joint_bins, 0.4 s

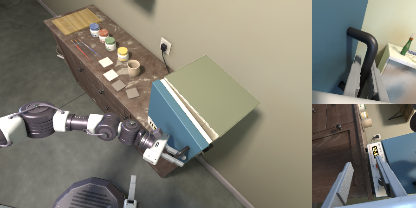R joints -52 27 -15 112 26 28 108, 273 -266 20, 99 12 -5, 5 1 100, 50. L joints 59 -16 -92 68 -6 19 -121, 335 -434 230, -28 -96 1, -96 28 1, 13. Torso joints 742. Camera 199 -294 798, 51 1 -86, 19 -98 11

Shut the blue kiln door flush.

128 128 128 128 128 128 128 121 126 123 129 122 132 121 127 1 128
